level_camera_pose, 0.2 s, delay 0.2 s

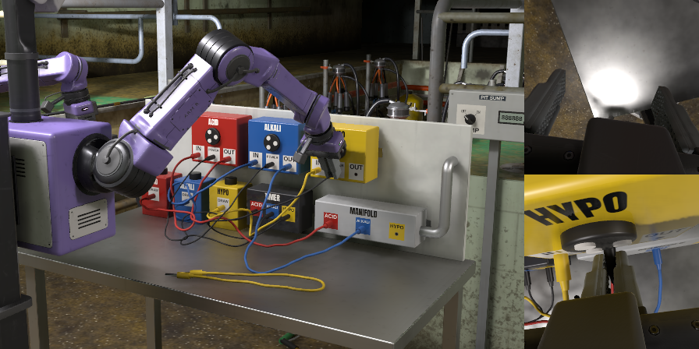R 177 398 1817, 30 82 49, 85 0 -52, 11. L -466 359 1951, 14 99 9, 55 0 -83, 94. Base. Camera 610, 0 22 98, 100 0 0
R544599704530582549585500448011 L384590738514599509555500417094 B500500500

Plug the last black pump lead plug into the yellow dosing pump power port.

R544599704530582549585500448000 L384590738515599509555500417094
